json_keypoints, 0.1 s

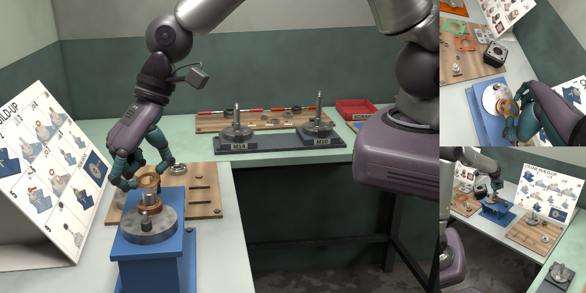R 415 400 172, -6 -17 -98, 31 93 -18, 23, tips 17 21 106, 17 72 108, 6 45 64, -10 42 58, -21 41 52. Base. Camera -17 837 491, 50 -77 -40, -84 -53 -4
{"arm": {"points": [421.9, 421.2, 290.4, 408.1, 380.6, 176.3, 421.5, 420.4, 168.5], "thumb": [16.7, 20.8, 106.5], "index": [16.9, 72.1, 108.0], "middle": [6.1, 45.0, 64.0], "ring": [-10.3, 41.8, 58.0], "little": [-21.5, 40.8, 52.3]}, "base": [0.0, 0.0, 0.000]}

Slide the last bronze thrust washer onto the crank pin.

{"arm": {"points": [418.9, 431.5, 279.4, 407.2, 398.3, 163.9, 416.1, 423.7, 159.0], "thumb": [16.6, 24.3, 105.2], "index": [17.7, 66.9, 106.4], "middle": [6.1, 45.0, 63.9], "ring": [-10.5, 41.9, 57.9], "little": [-21.1, 40.9, 52.1]}}
